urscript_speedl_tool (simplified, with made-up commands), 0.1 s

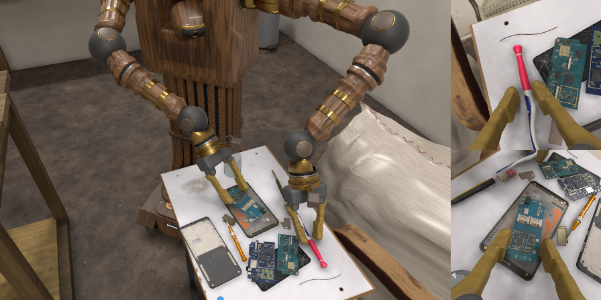R 23 652 591, 49 76 -43, -66 0 -75, 43. L 192 660 466, 15 86 -49, -96 0 -29, 20. Camera 1298, 0 65 76, 100 0 0

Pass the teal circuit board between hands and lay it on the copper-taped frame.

right: speedl(in_tool([0.009, 0.002, 0.002, 0.00, 0.00, 0.00]), a=5)
right: rq_move(116)
left: speedl(in_tool([0.007, 0.000, 0.004, 0.00, 0.00, 0.00]), a=5)
left: rq_move(255)
